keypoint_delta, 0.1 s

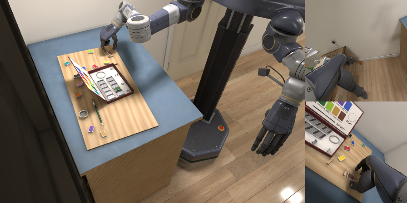R -175 831 1064, 0 100 0, -88 0 -47, 22, tips 15 21 124, 15 72 125, 7 43 74, -10 40 66, -21 39 60. L 401 630 408, 0 100 0, 51 0 86, 96, tips 15 12 123, 21 -106 124, 4 -106 125, -13 -107 122, -28 -104 102. Base. Camera 877, 6 76 64, 100 -8 0

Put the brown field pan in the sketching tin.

R500505500495500496506500502t500505500i500496500m499500499r500500500l500500500 L500500500500500500500500500
